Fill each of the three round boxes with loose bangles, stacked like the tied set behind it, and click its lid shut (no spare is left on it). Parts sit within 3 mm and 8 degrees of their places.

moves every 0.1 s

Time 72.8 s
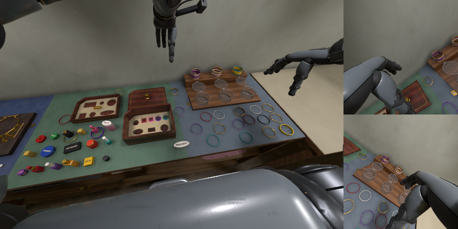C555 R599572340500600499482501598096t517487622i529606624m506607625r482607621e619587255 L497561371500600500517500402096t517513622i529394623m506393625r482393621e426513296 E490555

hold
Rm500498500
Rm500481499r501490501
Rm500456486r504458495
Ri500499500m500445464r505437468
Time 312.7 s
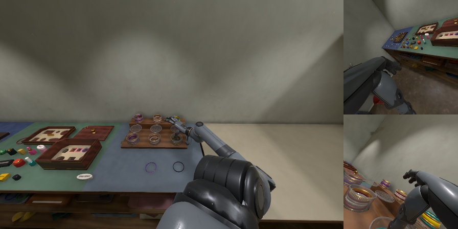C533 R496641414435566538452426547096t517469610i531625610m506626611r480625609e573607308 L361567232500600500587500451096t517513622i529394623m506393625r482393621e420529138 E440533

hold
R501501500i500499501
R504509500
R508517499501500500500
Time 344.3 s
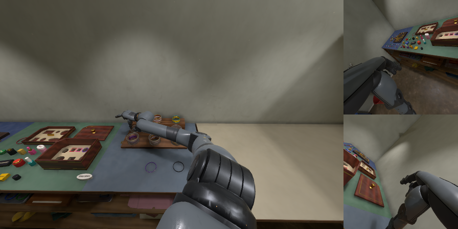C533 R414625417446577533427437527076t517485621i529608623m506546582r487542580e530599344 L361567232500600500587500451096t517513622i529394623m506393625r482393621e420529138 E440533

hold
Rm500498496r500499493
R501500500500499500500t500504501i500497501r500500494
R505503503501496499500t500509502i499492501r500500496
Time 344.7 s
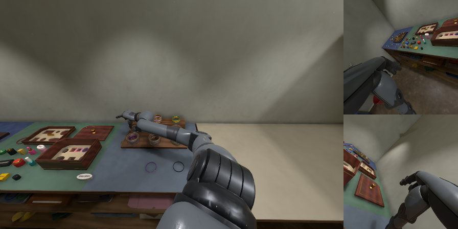C533 R414626417445577533427437525069t517488622i529604624m506544576r487540568e530598344 L361567232500600500587500451096t517513622i529394623m506393625r482393621e420529138 E440533

R510506506502495498500t500513502i499489501m500500499
R510505507501497499500t500513501i499488500
R505502503i499488494
Ri499488488
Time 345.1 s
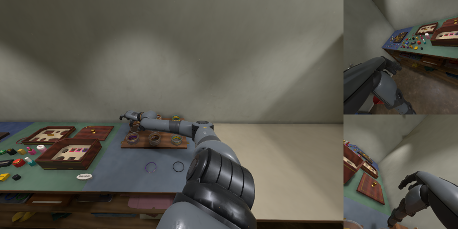C533 R417627419445577532425438522045t517503626i527586622m506544575r487540567e533587349 L361567231500600500587500451096t517513622i529394623m506393625r482393621e420529138 E440533

Ri499488485
Rt500501496i500497493
Rt500506491i500497495
Rt500511484i500499498
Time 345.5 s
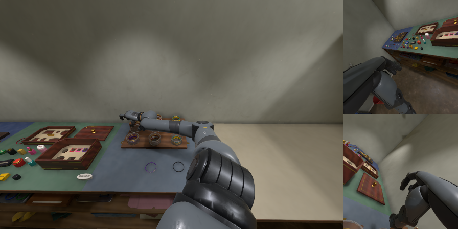C533 R417627419445577532425438522036t517508619i527578610m506544575r487540567e533587349 L361567232500600500587500451096t517513622i529394623m506393625r482393621e420529138 E440533

Rt500509492i500498499
Rt500497501i500499500 L500502500
R500499500t500501497i500500499e501503501 L500505500e500505500
R500499500t500501498i500499499e502507501 L500509500e500510500
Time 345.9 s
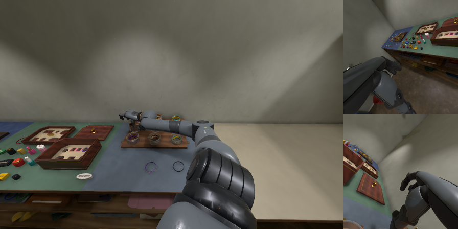C533 R417626419445577532425438522031t517513612i527577609m506544575r487540567e533586350 L361567232500600500587500451096t517513622i529394623m506393625r482393621e420528138 E440533

Rt500505497i500496499m500500498r500500498e503510501 L500512500e500514500
Rt500502497i500501501m500501500r500501500e503511501 L500515500e500516500
Rt500501499i500499500m500501500e504512502 L500518500e500518500
Rt500500497i500502500m500500501r500500501e504512502 L500519500e500519500
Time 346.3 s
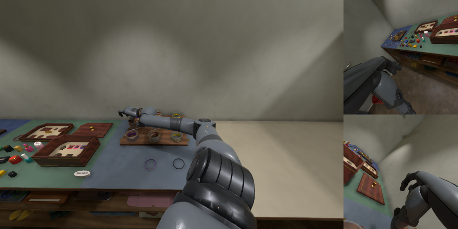C533 R417618419445577532425438522028t518516609i527576609m506544574r487541567e534584350 L361567232500600500587500451096t517513622i529394623m506393625r482393621e420528138 E440533

R500500499i500501500e504513502 L500519500e500520500
Re503512502 L500518500e500519500
Re503510502 L500517499e500518500
Re502508502 L500514499e500515500
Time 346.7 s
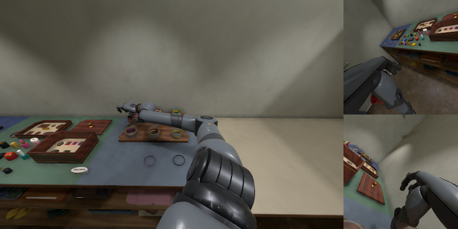C533 R417610419445577532425438522028t518516608i527577609m506544575r487540567e536581351 L361567231500600500587500451096t517513622i529394623m506393625r482393621e420528138 E440533

Re501507501 L500512500e500512500
R500500500e501505501 L500509500e500509500
Re500502501
hold
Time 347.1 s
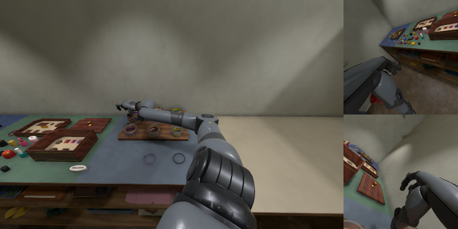C533 R417607419445577532425438522028t518516608i527577609m506544575r487540567e536580351 L361567231500600500587500451096t517513622i529394623m506393625r482393621e420529138 E440533

L501500500
hold
hold
hold
R501502500501498499500
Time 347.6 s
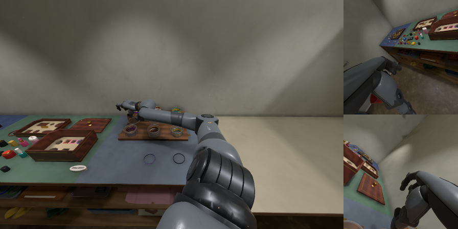C533 R417607419445577532425438522028t518516608i527577609m506544575r487540567e536580351 L362567232500600500587500451096t517513622i529394623m506393625r482393621e420529138 E440533

R505503503501497498500e503477505
R507503506501497498500e500473506
R507504505501497499500e499474505 Le500500500
R508505505501496498500e499497501
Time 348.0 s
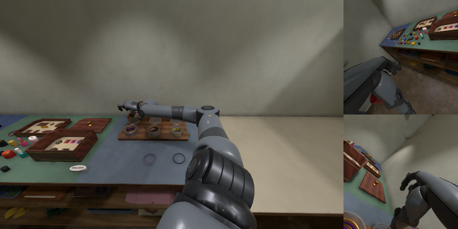C533 R419609421445578531423439517028t518516608i527577609m506544575r487540567e536570354 L362567231500600500587500451096t517513622i529394623m506393625r482393621e420529138 E440533

R512506507501494497500
R515508508502492497500
R517509512503492497500
R520512514503490496500
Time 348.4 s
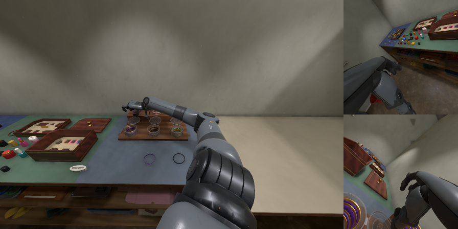C533 R425612425445579527419442507028t518516608i527577609m506544575r487540567e535580352 L362567232500600500587500451096t517513622i529394623m506393625r482393621e420529138 E440533

R520512513503490496500
R516510511503491497500
R510506507502494498500
R504502503
